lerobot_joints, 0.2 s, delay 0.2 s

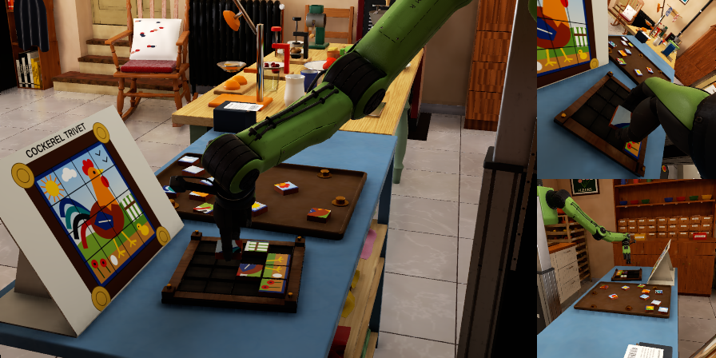R joints 28 30 49 -110 136, 393 -501 102, -3 -2 -100, -93 -38 4, 40, tips 15 18 124, 24 73 126, 6 73 125, -10 43 56. Torso joints 867. Base. Camera 1243 -59 605, -85 -37 -37, -40 92 1
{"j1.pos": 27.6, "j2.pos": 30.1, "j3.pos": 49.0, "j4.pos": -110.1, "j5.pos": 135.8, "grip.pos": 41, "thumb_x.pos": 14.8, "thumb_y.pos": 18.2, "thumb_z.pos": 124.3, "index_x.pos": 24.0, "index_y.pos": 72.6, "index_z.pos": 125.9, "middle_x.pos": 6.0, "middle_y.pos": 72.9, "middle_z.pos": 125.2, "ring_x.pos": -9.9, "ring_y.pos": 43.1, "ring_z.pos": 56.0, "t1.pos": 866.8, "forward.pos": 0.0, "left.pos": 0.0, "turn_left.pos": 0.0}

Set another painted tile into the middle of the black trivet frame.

{"j1.pos": 27.7, "j2.pos": 30.0, "j3.pos": 49.0, "j4.pos": -110.2, "j5.pos": 135.9, "grip.pos": 26, "thumb_x.pos": 16.1, "thumb_y.pos": 29.6, "thumb_z.pos": 123.2, "index_x.pos": 22.6, "index_y.pos": 65.4, "index_z.pos": 124.5, "middle_x.pos": 6.5, "middle_y.pos": 67.7, "middle_z.pos": 124.2, "ring_x.pos": -9.9, "ring_y.pos": 43.2, "ring_z.pos": 56.0, "t1.pos": 866.8, "forward.pos": -0.2, "left.pos": 0.0, "turn_left.pos": -4.8}
